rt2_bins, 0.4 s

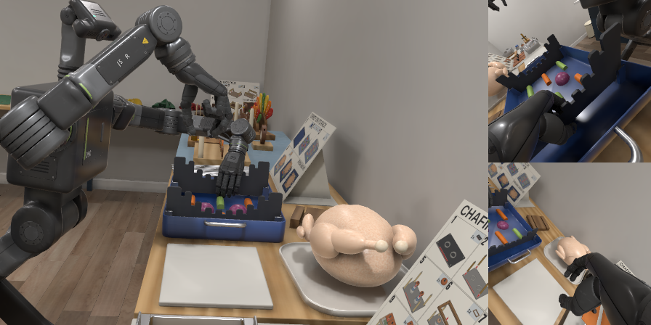R 420 -292 1181, 0 1 -100, 90 43 0, 32, tips 15 23 124, 24 70 125, 7 70 125, -10 41 66, -22 39 59. L 407 298 884, -12 1 -99, 9 100 0, 5, tips 16 -40 123, 21 -64 126, 5 -57 124, -12 -55 120, -27 -61 109. Base. Camera 574 -1347 1349, -6 98 -21, 99 8 8

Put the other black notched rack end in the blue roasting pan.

0 128 129 128 128 128 128 170 128 128 128 128 128 128 128 128 128 128 128 128 128 128 128 129 126 127 124 129 128 218 128 128 128 128 130 128 127 128 128 128 125 129 127 127 128 128 128 128
